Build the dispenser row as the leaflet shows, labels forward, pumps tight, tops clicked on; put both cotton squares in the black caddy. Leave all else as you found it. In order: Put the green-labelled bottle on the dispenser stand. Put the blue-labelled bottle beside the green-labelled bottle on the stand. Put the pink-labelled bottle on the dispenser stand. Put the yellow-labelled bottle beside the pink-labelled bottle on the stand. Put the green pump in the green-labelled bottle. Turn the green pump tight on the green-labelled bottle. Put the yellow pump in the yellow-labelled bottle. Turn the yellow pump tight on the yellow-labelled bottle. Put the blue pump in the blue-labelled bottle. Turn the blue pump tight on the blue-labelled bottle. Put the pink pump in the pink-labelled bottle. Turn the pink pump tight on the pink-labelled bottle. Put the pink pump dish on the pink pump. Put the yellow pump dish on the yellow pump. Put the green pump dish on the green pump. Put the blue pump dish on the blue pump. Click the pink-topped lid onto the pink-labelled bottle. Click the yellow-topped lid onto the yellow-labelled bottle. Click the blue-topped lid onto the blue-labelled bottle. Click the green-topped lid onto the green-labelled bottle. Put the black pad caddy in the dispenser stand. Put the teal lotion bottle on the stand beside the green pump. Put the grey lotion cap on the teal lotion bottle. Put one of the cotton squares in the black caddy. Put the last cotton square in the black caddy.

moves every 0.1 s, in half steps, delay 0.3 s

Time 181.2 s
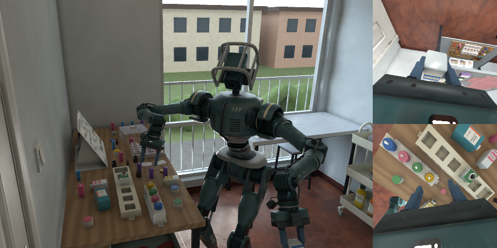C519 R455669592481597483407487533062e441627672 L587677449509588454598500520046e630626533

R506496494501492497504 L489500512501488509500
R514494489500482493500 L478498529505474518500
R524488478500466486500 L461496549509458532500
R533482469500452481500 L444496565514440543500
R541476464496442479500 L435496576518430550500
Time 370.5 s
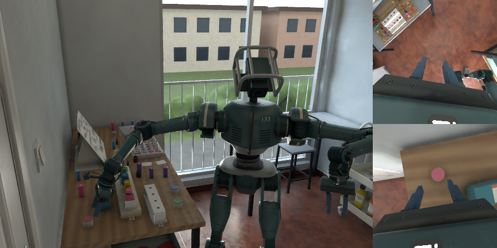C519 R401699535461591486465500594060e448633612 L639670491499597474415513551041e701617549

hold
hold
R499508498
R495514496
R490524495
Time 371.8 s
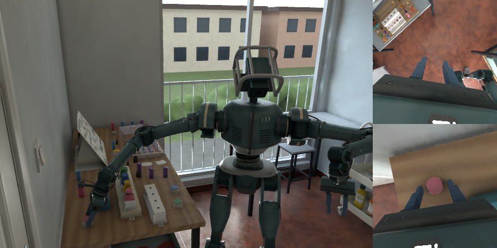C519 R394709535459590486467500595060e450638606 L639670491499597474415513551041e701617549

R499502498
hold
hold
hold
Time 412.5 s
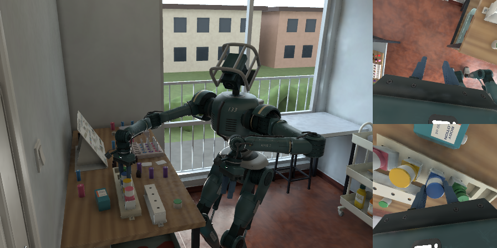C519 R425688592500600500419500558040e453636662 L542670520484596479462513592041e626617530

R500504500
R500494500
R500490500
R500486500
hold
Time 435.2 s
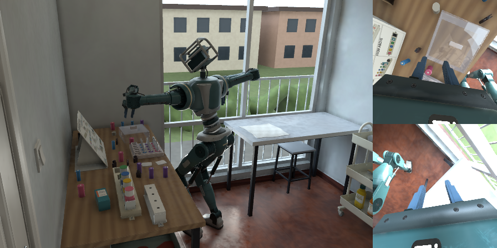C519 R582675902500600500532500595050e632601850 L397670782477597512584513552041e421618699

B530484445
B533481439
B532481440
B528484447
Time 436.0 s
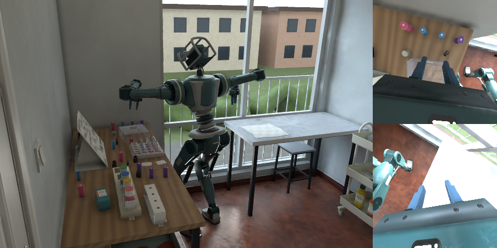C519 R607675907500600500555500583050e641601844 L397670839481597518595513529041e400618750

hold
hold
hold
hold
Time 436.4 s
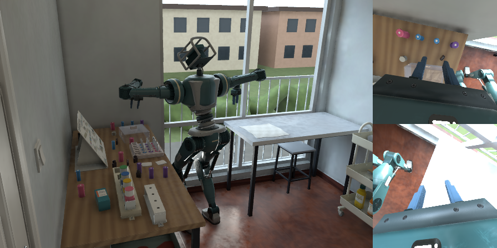C519 R609675907500600500557500582050e642601843 L397670842481597518595513527041e398618758

L485504488497508502484
L465510475492518505500
L440518455488530510500
L418526439483542514500
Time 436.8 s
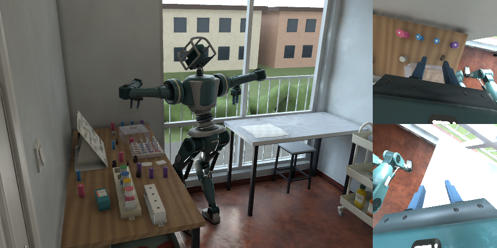C519 R609675907500600500557500582050e642601843 L397670842481597518596514526041e398618757

L405530431478548514500
L404530429475550514500
L401528428475550514500
L403528427475550514500
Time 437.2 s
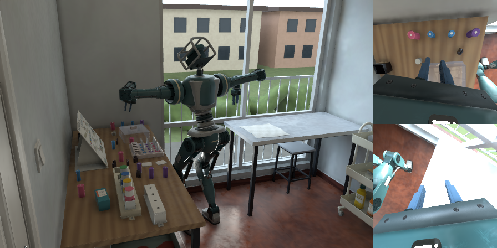C519 R609675907500600500557500582050e642601843 L385673833478597514598522504025e400619750

L402530425474550512500
L401530428473550510500
L405526431473550510500
L410526434474548507500
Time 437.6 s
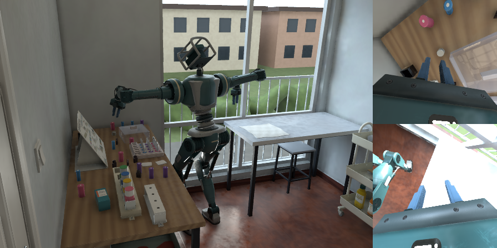C519 R609675907500600500557500582050e642601843 L361681816472596505587528460025e402621743

L407526434473548506500
L404528433471548507500e490500518
L405528431471548507500e486500526
L409524437473544506500
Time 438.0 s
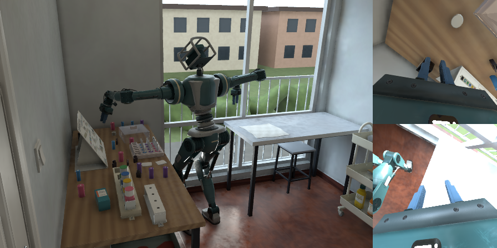C519 R609675907500600500557500582050e642601843 L340687800467594497565520427025e403622742

L428518451479534504500
L453514468485522503500
L476506485492512503500
L491502497
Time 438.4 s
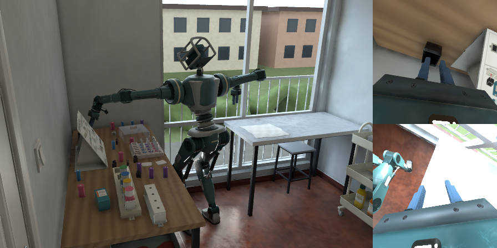C519 R609675907500600500557500582050e642601843 L320692786461592489536504407025e401622748

hold
hold
hold
L498506497500498500500
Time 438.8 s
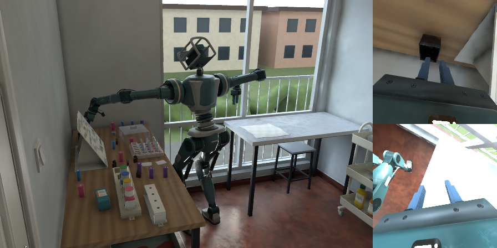C519 R609675907500600500557500582050e642601843 L315694782459591488529500404025e400623751

L496514493
L491526489500496500500
L489534486500494500500
L486536485500494500500
L485534488
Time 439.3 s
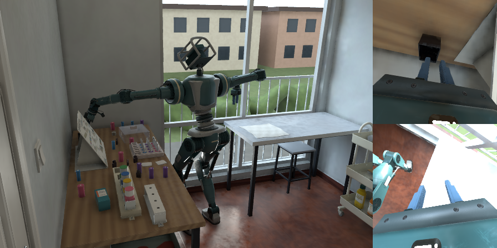C519 R609675907500600500557500582050e642601843 L315695782459591487530500404025e399624752

L486532493
L488528496
L492520498
L494512499
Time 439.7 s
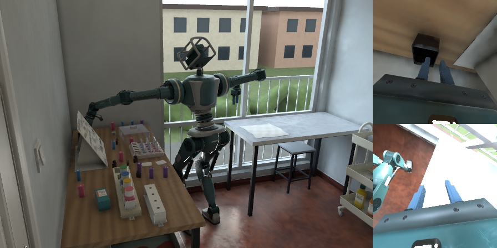C519 R609675907500600500557500582050e642601843 L312703779460591486533500406025e398627756

L497506499
hold
hold
hold
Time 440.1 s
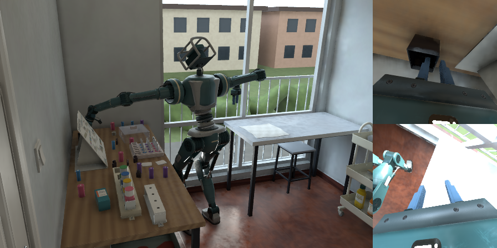C519 R609675907500600500557500582050e642601843 L310707778460591486533500406025e398631761

hold
hold
L499498498
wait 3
L500500500500500500476
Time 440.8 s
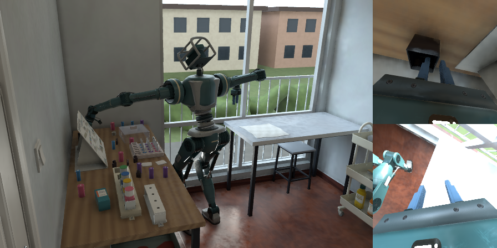C519 R609675907500600500557500582050e642601843 L310707778460590486533500406025e398631761

hold
hold
hold
hold
hold
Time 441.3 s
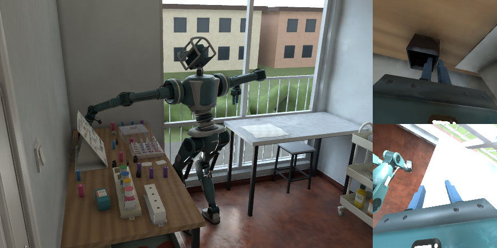C519 R609675907500600500557500582050e642601843 L310707778460591486533500406010e398631761

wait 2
L500490500
L503478501502498499500
L512462507504494500500
L523454516507490500500
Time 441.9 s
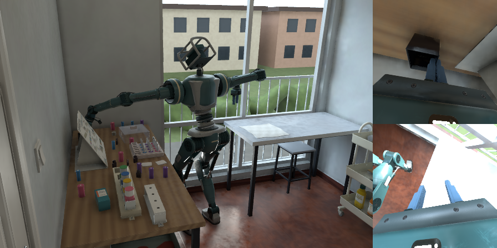C519 R609675907500600500557500582050e642601843 L310707778460590486533500406002e398631761

L544454531512482500500
L565462549519472497500
L582468561524464496500
L592468569526458495500
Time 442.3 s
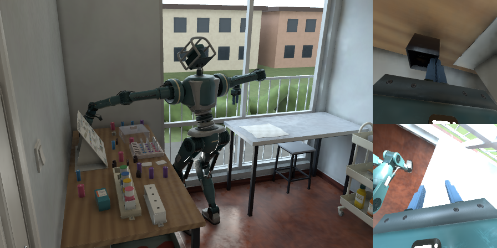C519 R609675907500600500557500582050e642601843 L312700780460591487537503407002e398627755

L597468573527456494500
L600468573527456494500
L600470573526456493500
Re500502500 L597470573525456491500e501488497
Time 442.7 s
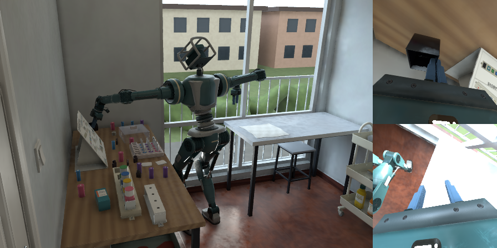C519 R609675907500600500557500582050e642601843 L329692792464593493559516421002e402623745

L598468575525456491500
L598468575525454491500
L600470573524454489500
L598470575523456488500
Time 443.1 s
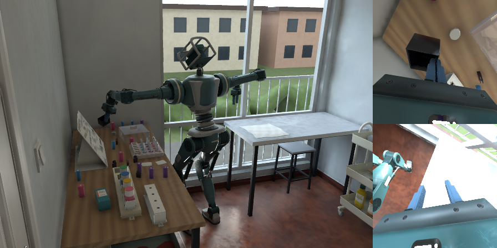C519 R609675907500600500557500582050e642601843 L350685808469595500582527449002e403621742

L595470569522458486500
L592470569520458487500
L591470567520458487500
L586472566519460485500e489486545
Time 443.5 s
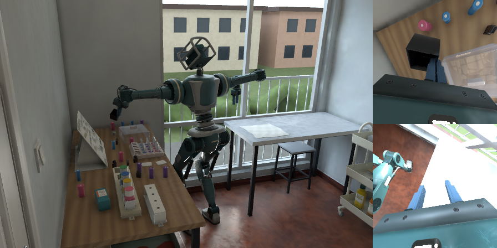C519 R609675907500600500557500582050e642601843 L372678823474596508595527484002e402620745

L569478551514468489500
L542484532510480493500
L523494516507490496500
hold
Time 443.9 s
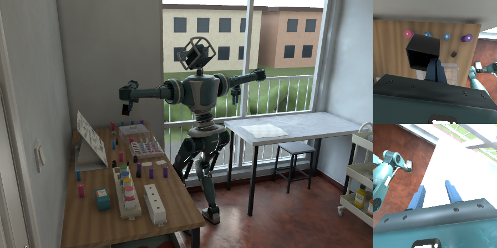C519 R609675907500600500557500582050e642601843 L389672836479597515597519514002e399618754

hold
hold
hold
B499500501
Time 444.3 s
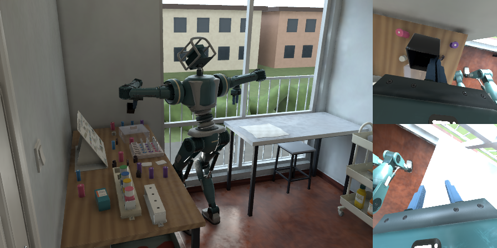C519 R609675907500600500557500582050e642601843 L397670842482597519595513528002e398617757

B492503504
B481508509
B467513515
B456517519
B449520523
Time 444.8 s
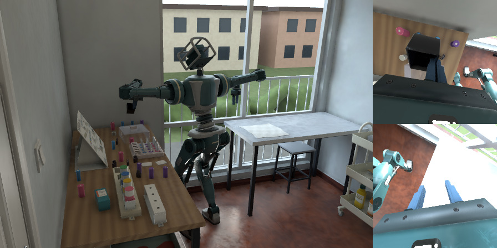C519 R608675906500600500556500583050e642601842 L397670840482597518595513528002e398617755

B445522525
B447521524
B451519522
B459516519
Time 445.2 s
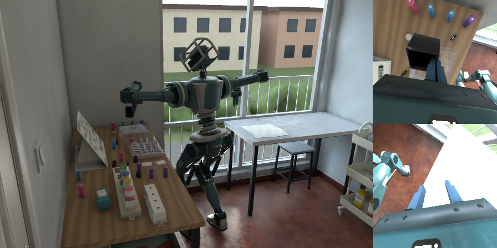C519 R607675890500600500551500586050e644601830 L400670811480597517593513534002e406617730

B471511514
B485506507
L499500503497500499500 B493503503
B489507506
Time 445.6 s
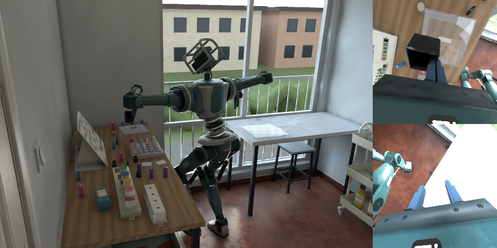C519 R606675874500600500545500589050e648601816 L405670781479596516591513540002e416618700

B477514513
B464521518
B454526522
B449529525
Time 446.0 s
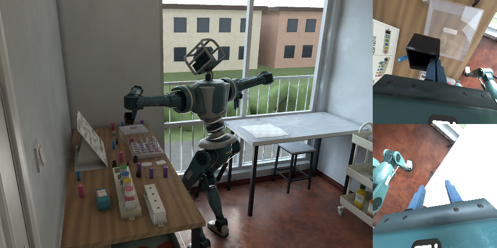C519 R605675870500600500544500590050e648601812 L406670774479597514590513542002e419617692

B449529526
B453527524
B459524521
B469518515
